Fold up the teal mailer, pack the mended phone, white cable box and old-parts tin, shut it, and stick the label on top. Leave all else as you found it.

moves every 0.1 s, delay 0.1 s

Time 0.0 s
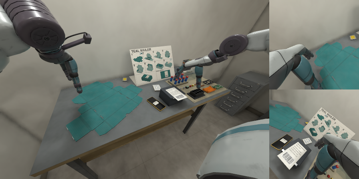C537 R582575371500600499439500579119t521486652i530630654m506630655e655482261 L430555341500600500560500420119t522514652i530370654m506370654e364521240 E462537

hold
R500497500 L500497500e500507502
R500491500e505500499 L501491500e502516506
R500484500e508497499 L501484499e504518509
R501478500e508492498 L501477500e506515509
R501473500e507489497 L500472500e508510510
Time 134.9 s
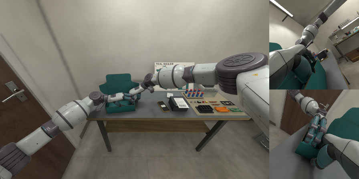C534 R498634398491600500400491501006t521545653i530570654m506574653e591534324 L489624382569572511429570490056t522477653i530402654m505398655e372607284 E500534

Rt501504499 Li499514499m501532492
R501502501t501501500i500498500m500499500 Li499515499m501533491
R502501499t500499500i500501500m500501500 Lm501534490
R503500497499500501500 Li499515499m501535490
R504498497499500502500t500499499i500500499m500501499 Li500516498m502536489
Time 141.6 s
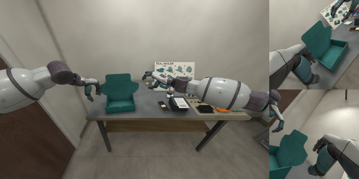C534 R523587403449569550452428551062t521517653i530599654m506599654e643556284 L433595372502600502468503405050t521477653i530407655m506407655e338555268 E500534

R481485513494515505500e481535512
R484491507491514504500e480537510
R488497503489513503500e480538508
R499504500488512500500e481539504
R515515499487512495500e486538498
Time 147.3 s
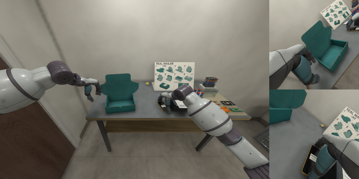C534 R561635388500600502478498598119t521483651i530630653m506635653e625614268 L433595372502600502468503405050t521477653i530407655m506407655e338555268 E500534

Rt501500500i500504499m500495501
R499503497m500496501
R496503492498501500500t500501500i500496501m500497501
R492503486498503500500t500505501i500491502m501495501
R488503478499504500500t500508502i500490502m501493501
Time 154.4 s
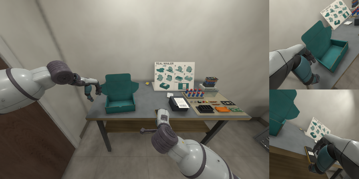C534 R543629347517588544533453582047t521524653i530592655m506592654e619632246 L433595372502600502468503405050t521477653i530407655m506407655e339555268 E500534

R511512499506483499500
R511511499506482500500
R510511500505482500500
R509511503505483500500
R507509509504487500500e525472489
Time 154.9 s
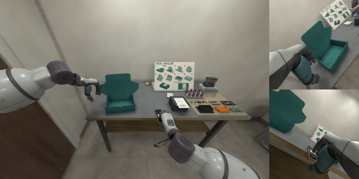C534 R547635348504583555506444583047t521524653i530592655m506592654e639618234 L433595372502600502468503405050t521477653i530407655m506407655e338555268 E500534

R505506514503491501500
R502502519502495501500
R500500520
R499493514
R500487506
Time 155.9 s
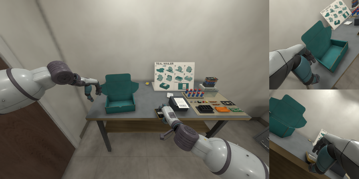C534 R548629359498581559497441581048t521524654i530592655m506592654e645609237 L433595372502600502468503405050t521477653i530407655m506407655e338555268 E500534

Rt500501499
hold
hold
hold
R499496502t500499500i500498500m500498500
R499493503i500495500m500495500
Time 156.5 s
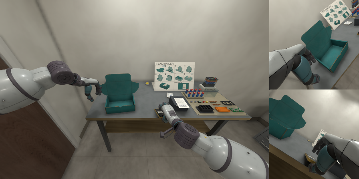C534 R548627359498581559497441581047t521524653i530592655m506592654e645608238 L433595372502600502468503405050t521477653i530407655m506407655e338555268 E500534

R500491503
R500492502i500495500m500495500
R500493502i500495500m500495500
R500494502i500495500m500495500
R500493502i500495500m500495500
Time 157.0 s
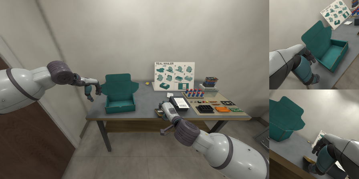C534 R548623360498581559497441581041t521523653i530585655m506585654e645607240 L433595372502600502468503405050t521477653i530407655m506407655e338555268 E500534

R500493502i500495500m500495500
R500494503i500495500m500495500
R500495503i500495500m500495500
R500495503i500495500m500495500
R500496502i500495500m500495500
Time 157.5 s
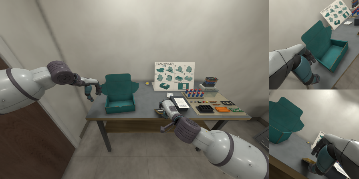C534 R548620362498581559497441581034t521523653i530577655m506577654e645606242 L433595372502600502468503405050t521477653i530407655m506407655e338555268 E500534

R500496502i500495500m500495500
R500497502i500495500m500495500
R500498502i500495500m500495500
R500499501i500494500m500495500
Rt500500501i500495500m500495500
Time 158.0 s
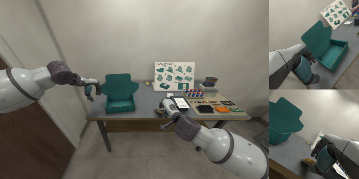C534 R548618363498581559497441581026t521523653i530569655m506569654e645606243 L433595372502600502468503405050t521477653i530407655m506407655e338555268 E500534

Rt500511499i500496498m500499499
Rt501523496i499490495m500497497
Rt503533492i499485492m500494496
Rt503528491i499486492m501493496
Rt503526492i499482492m501490497
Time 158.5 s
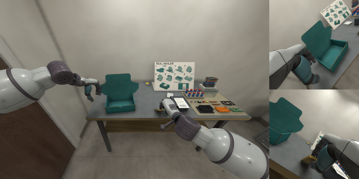C534 R548618363498581559497441581005t521537651i529561652m506564652e645606243 L433595372502600502468503405050t521477653i530407655m506407655e338555268 E500534

Ri500480492
Rt503526491i500479491m500490496
Rt503528490i499479491m500490496
Rt503529490
R499497501
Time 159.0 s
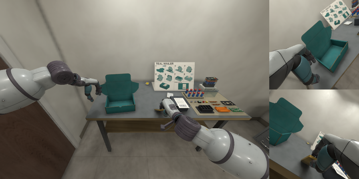C534 R548618363497581559497441581003t521536652i529559653m506561653e645606243 L433595372502600502468503405050t521477653i530407655m506407655e338555268 E500534

R497479502498498499500e504488512
R494461504497495499500e506478521
R489460508494491497500e505473528
R483470512492486496500e502473530
R481478515491484496500e501474530
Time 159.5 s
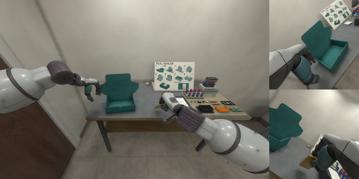C534 R545606365495583555490445583003t522537652i530559654m505561654e646599251 L433595372502600502468503405050t521477653i530407655m506407655e338555268 E500534

R480483515491483497500e498476529
R480485514491483497500e496478529
R480486514491483496500e493479530
R479486514491483496500e490480531
R479485515492483497500
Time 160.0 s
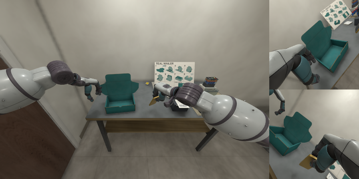C534 R535598371488592538461461583003t522537652i530559654m505561654e644587267 L433595372502600502468503405050t521477653i530407655m506407655e338555268 E500534

R479486515491483497500
R479487515491483497500
R477487515493483497500
R475489513494482498500
R473491512495482499500
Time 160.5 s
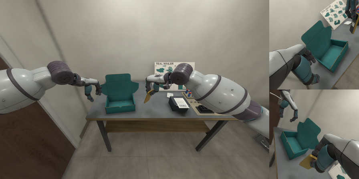C534 R523591379486597520434476572003t522537652i530559654m505561654e636579285 L433595372502600502468503405050t521477653i530407655m506407655e338555268 E500534

R472492512497482500500
R471495510499482502500
R470497508500482504500
R470498508501482504500
R470498508502482504500
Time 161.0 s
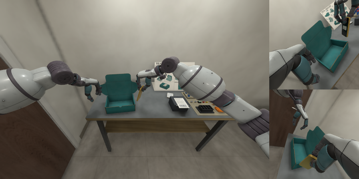C534 R508588384480597509414478547003t522537652i530559654m505561654e622579298 L433595372502600502468503405050t521477653i530407655m506407655e339555268 E500534

R470499508502482505500
R469499508501482505500e467504519
R468500508501482505500e464503520
R466502507502483506500e462506518
R461509504501484508500e459513514
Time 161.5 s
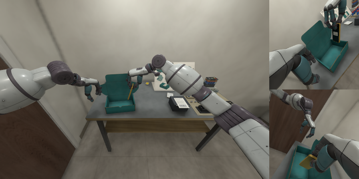C534 R491587389469595504406469515003t522537652i530559654m505561654e604581309 L433595372502600502468503405050t521477653i530407655m506407655e338555268 E500534

R457513502501486510500i498479489m501490494e456518511
R455520500500488512500e457524505
R457522498499491513500e462526501
R473516497499496509500
hold
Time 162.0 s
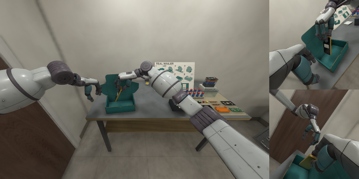C534 R468594389451587495413451492003t522536652i530559654m504561654e582591314 L433595372502600502468503405050t521477653i530407655m506407655e339555268 E500534

R501498500
hold
R499502500
R495515501500500501500
R491528501500500503500
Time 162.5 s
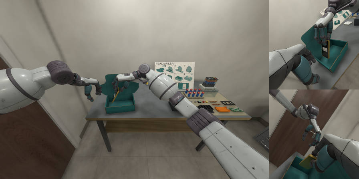C534 R466596389449586494415449491003t522536652i530559654m504560653e580593314 L433595372502600502468503405050t521477653i530407655m506407655e338555268 E500534

R489534501500500504500
R490532501500500503500
R495523501500501503500
R500514501500501503500e500507496
R502509500500500502500
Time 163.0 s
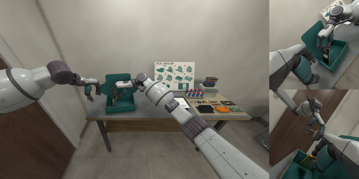C534 R461610390444583494418444491003t522536652i530559654m504560653e575602310 L433595372502600502468503405050t521477653i530407655m506407655e339555268 E500534

R503508500499500502500t502529490m503490493
hold
hold
hold
hold
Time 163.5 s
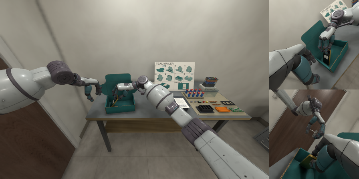C534 R462614390442581494419441492003t522536652i530559654m504560653e575604309 L433595372502600502468503405050t521477653i530407655m506407655e338555268 E500534

R500500500
R501501500t500518495i499486493m503493496
R505503500t500505499i500497499m501498499
R509505501t500499500i499501500m499500500
R509506501500500499500m499501499
R507507501501500498500i499501500m499501500
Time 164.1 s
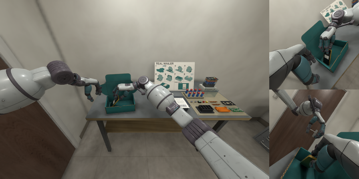C534 R464615390442581494419441492006t522534653i531560654m504561653e576605308 L433595372502600502468503405050t521477653i530407655m506407655e338555268 E500534

R505508501501500496500t500501500i500501500m500502500
R505509501500500495500t500498499i500504500m499504500
R504509501500500494500t500495500i500511500m500510501
R502511500501500493500t500492500i500521500m500515501
R500513500502500491500t500489501i500519501m500516501
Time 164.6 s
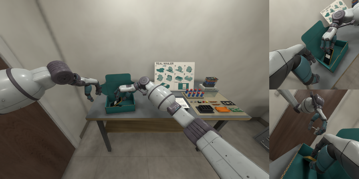C534 R467620391448585494415447492014t521531652i530565654m503566653e578604309 L433595372502600502468503405050t521477653i530407655m506407655e338555268 E500534

R499514500502500489500t500487500i500517501m502517501
R498515500501500488500t501486500i500512501m502515501
R497516499501500488500t501489499
R498515499501500489500
R501512500502500491500t500498500
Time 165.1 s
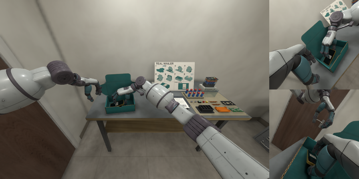C534 R467628391465594496407465491058t522512653i530590655m505591655e577600311 L433595372502600502468503405050t521477653i530407655m506407655e338555268 E500534

R506508501501500493500t500501501e503490505
R510507501501500495500t499500501
R512505502t499498501
R513504502
R514504503
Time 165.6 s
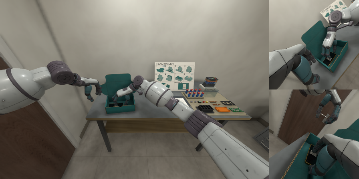C534 R470631391476597498403476490053t522519653i530591655m505592655e579595314 L433595372502600502468503405050t521477653i530407655m506407655e339555269 E500534

R513501502500500499500
R509492501500500496500t499492501
R505479501500500493500
R502465501501500493500t500501500
R503459500501499494500t500506500
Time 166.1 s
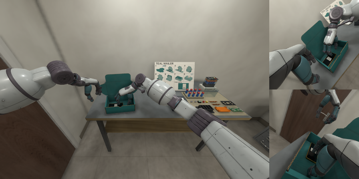C534 R475627391482598498402482490059t521512654i530591655m505592655e581592314 L433595372502600502468503405050t521477653i530407655m506407655e338555268 E500534

R504457500501499494500t501507500e502470511
R504462501500500495500t500506500e502472510
R503478501
R501495500499500499500t500503500
Rt500503500
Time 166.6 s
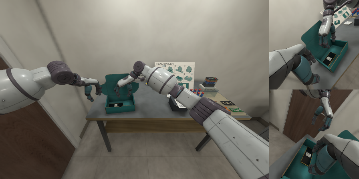C534 R478609392491600499401491490052t521519654i530591655m505592655e582579319 L433595372502600502468503405050t521477653i530407655m506407655e338555269 E500534

Rt500503500
R506499499500501500500t500499500i500504500m501503500 L499500498
R525496497501503498500t500495500i500507500m501507500 L498500493500499500500
R543493495501505497500t500491500i500510500m500509500 L498500489
R551492494500506497500t500489500i500510500m500510500 L499499486501499500500
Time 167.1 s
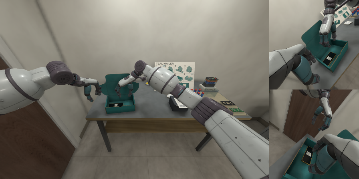C534 R482608391493600500401493492054t521520654i530595655m506595655e586579318 L432595371502600502469503405050t521477653i530407655m506407655e338555267 E500534

R552494495499506498500t500493500m500507500e541495485 L498499486501499500500
R551496497500505498500 L497500487501499500500e493494487
R551497499500505499500 L496500488
R551499500499506499500 L496500487501499500500
R552500501499506499500 L497501486
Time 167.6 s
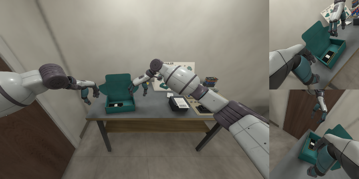C534 R509605389497600501400496502074t521511654i530605655m506605655e607578309 L430595364502600504470505405050t521477653i530407655m506407655e335553261 E500534

R551500501499506499500 L498500486500499500500
R551500501499506500500e531496479 L497500487500499500500
R551500501500506500500e530494479 L497500487500499500500
R552501501500506499500e528495479 L497500487501498500500
R552500501500506499500e525496480 L497500487
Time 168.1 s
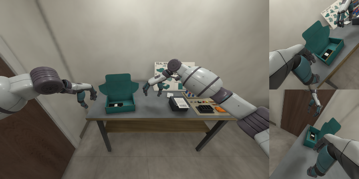C534 R537605389497600501401497514074t521510654i530605655m506605655e624576298 L429595357502600505472506404050t521477653i530407655m506407655e332552254 E500534

R552500501499506499500e524495480 L497501487
R552500501500505500500e522494481 L497500487500499500500
R551501501500505500500e521495480 L497500487
R551500501500506499500e519494481 L497500487501499500500
R551500501499506499500e517494482 L497500487501499500500
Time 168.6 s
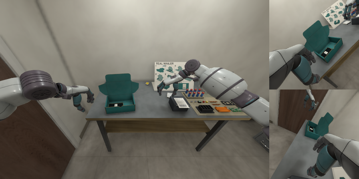C534 R565605388497600501403497524074t521510654i530605655m506605655e636574286 L427595350502600507474507404050t521477653i530407655m506407655e329550248 E500534

R552500501500506499500e516494483 L497500487501499500500
R545501500500505499500e514495485 L497501488
R526500500
R507499500500501500500 L499500498
R499500501
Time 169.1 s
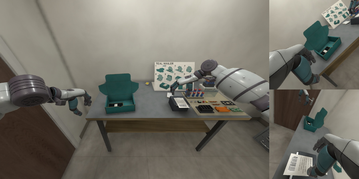C534 R588605388498600501405498533074t521510654i530605655m506605655e643571278 L425595344502600509476509403050t521477653i530407655m506407655e327548242 E500534

hold
hold
hold
B505500500
B518500500
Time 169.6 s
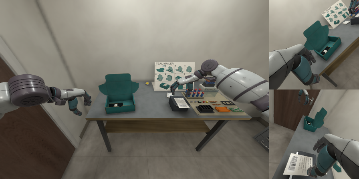C534 R588605388498600501406498533074t521510654i530605655m506605655e644571278 L425595344502600508476509403050t521477653i530407655m506407655e327548241 E500534

B534500501
B547500501
B555500501
B557500500
B551500500
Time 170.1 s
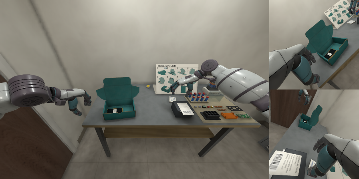C534 R588605388498600501406498533074t521510654i530605655m506605655e644571278 L425595344502600508476509403050t521477653i530407655m506407655e327548241 E500534

B540500500
B525500501
B510500500
hold
hold
